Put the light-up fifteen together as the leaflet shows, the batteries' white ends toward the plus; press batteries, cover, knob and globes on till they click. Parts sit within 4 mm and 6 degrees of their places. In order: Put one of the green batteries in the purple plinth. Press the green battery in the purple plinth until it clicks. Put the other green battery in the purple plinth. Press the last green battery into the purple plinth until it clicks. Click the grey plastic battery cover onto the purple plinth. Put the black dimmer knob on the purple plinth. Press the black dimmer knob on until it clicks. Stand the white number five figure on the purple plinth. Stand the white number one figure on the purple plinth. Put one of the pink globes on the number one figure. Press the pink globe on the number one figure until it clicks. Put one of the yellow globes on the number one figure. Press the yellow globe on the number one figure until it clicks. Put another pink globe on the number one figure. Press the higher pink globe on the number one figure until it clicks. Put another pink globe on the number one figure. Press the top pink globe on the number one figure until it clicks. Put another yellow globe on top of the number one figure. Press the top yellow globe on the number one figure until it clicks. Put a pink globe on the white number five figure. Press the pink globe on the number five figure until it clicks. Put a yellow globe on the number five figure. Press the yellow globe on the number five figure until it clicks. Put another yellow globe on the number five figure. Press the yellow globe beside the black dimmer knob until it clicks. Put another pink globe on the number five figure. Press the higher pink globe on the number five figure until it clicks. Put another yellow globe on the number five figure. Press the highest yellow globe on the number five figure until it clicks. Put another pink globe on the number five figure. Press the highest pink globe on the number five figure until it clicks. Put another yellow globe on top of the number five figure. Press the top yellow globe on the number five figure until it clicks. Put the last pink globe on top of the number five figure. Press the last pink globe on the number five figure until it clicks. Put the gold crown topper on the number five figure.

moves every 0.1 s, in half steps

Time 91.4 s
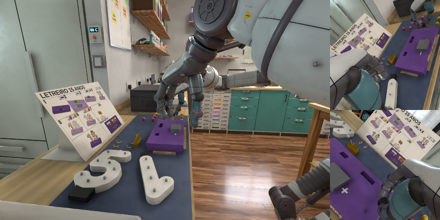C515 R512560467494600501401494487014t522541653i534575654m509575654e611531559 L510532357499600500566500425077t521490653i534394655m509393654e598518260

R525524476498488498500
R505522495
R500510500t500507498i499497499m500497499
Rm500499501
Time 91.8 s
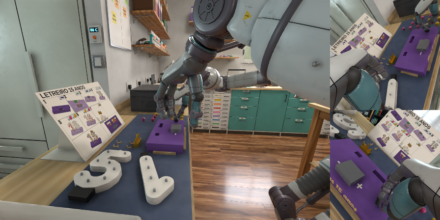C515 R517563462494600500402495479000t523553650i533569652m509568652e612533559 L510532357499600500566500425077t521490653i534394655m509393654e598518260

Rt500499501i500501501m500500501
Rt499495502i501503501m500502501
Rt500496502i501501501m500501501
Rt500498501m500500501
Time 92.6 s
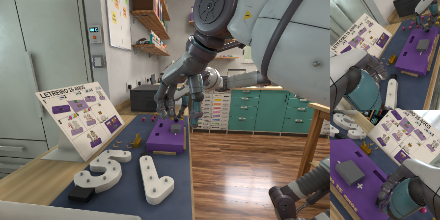C515 R517564462495600500402495479002t521548653i534571654m509569654e612533559 L510532357499600500566500425077t521490653i534394655m509393654e598518260

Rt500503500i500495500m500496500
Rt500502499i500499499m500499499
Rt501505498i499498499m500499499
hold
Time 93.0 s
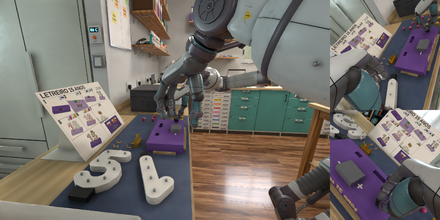C515 R517564462495600500402495479000t521551653i534569654m509566654e612533559 L510532357499600500566500425077t521490653i534394655m509393654e598518260

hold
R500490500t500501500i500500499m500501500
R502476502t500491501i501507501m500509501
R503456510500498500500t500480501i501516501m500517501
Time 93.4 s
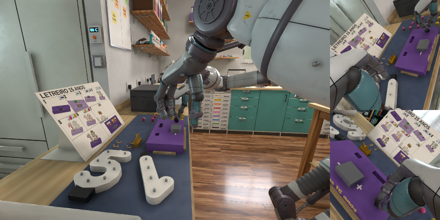C515 R517561462495600500402495479000t522551652i533570654m509568654e612532559 L510532357499600500566500425077t521490653i534394655m509393654e598518260

R505444523502494498500t500477501i500518501m500519501
R514440559502486498500i500513500m500515500
R523442594502478498500e572456554
R528442615500474498500e589454558
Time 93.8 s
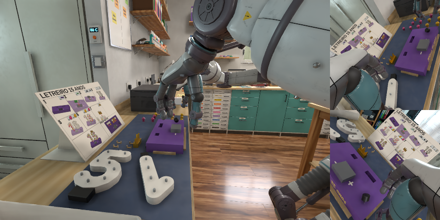C515 R520549473496600501405496470038t522529653i534588655m509588655e620525566 L510532357499600500566500425077t521490653i534394655m509393654e598518260

R531442617499474496500e588462550
R530444615499474496500e578466539
R528446609501476496500e569470533
R521456592499480496500e554476523
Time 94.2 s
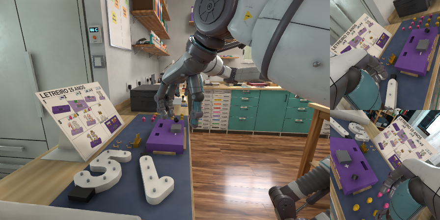C515 R527537497497600500412498452040t522528653i534588655m509589655e637517575 L510532357499600500566500425077t521490653i534394655m509393654e598518260

R515466566499486496500
R509484537
hold
hold
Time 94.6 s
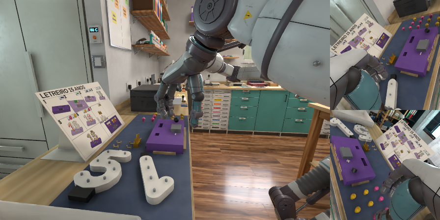C515 R529532507498600500415499447040t522528653i534588655m509589655e642515577 L510532357499600500566500425077t521490653i534394655m509393654e598518260

hold
hold
Lt500502500i499496500m500507498
Lt500509501i495488501m498526488
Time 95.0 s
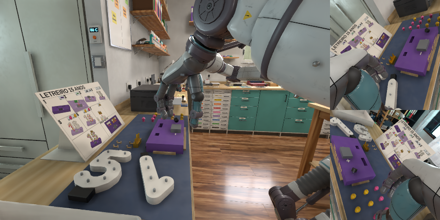C515 R529532507499600500415499447040t522528653i534588655m509589655e642515577 L510532357499600500566500425076t521491653i533392655m509397653e598518260

Lt500518500i492483500m498543466
Lt500519499i491486499m500542449
Lt500514497i492488497m501526457
Lt500507498i497493498m501509473
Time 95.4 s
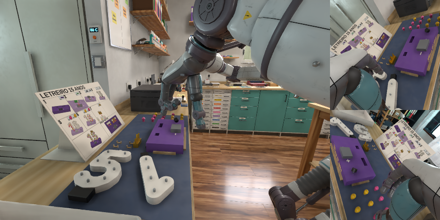C515 R529533506499600500415499447040t522528653i534588655m509589655e642515577 L510532357499600500566500425084t521512652i523372653m508444601e598518260

Li498496498m501503491
Li499500500m500501494
L501502504t500495501i499501500
L502506526504498497500t500492501i499504501
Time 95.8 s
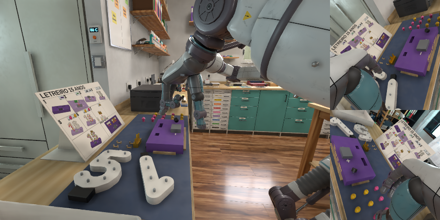C515 R529532506499600500415499447040t522528653i534588655m509589655e642515577 L510532358500600500567500425082t521511652i522371653m508446593e598518260

L502512554507498493500t500489501i500508502
L502520587510498488500t500489500i500510501e456516534
L504526611514496486500t500489500i500511501e446522546
L505528622518496485500t500489500i500511500e445532552
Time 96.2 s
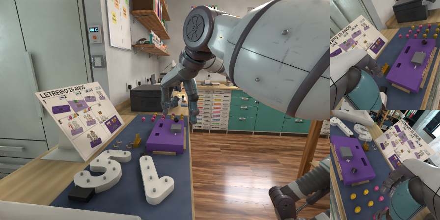C515 R529533507499600500415499447040t522528653i534588655m509589655e642515577 L511537378508599509568501427062t521497653i522384655m508446593e590522267

L506532624518496485500t500489500i500510500e444536558
L505530620518496485500t500488500i500511500e446532560
L505530620518496485500t500488500i500511500
L505528622520496485500t500489500i500511500
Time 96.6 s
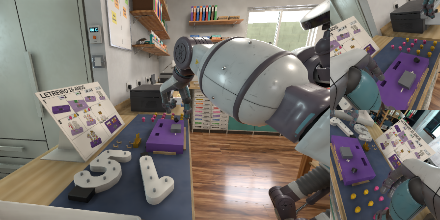C515 R529533506499600500415499447040t522528653i534588655m509589655e642515577 L513543405520596522571502429041t521483653i522398655m508446593e577529280

L505530624520496485500t500491500i500511500
L505532622520496483500t500491500i500511500e459540570
L505532622520496485500t500492500i501511500
L505530622518496487500t500499500i500503500
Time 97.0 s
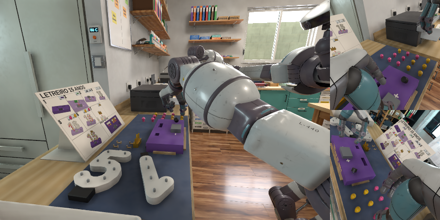C515 R529532507499600500415499447040t522528653i534588655m509589655e642515577 L514548429529590534572502431026t521474653i522409655m508446593e568538296

L507532620516496488500t501488498i502514498m500500497
L506536616514496488500t500501500i500502500m500499500
L505542606513496490500t500498500i500502500m500500501e482538571
L504546568t500495499i500506499m500500501
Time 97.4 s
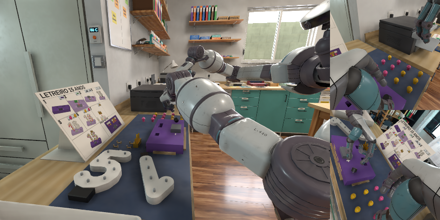C515 R529533507499600500415499447040t522528653i534588655m509589655e642515577 L516557456537582544574502433020t521470653i523414654m508446593e562547313

L500540526504498499500t502481496i503519495m500500496
L500526502t500501500i500499500m500499500
R500498498 Lt499506502i499492502m500500501
L500500498
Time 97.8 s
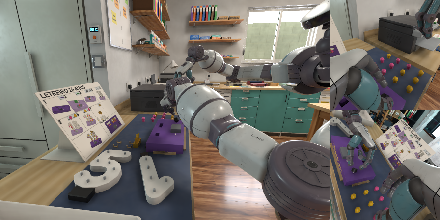C515 R529532506499600500415499447040t522528653i534588655m509589655e642515577 L516561458537582545575503434013t522465652i523419654m508445592e563550316

hold
Lt500502500i499498500
Lt500502500i499498500
hold
L500500500
Li500499500
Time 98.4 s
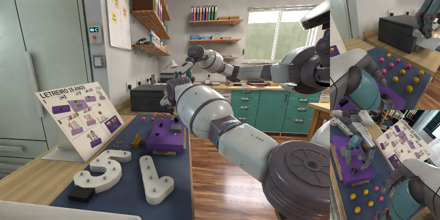C515 R529532507499600500415499447040t522528653i534588655m509589655e642515577 L516561458537582545575503434021t521471653i522413655m508446593e563550315

hold
hold
L498516500502500500500
L496530499502502498500
L498536498
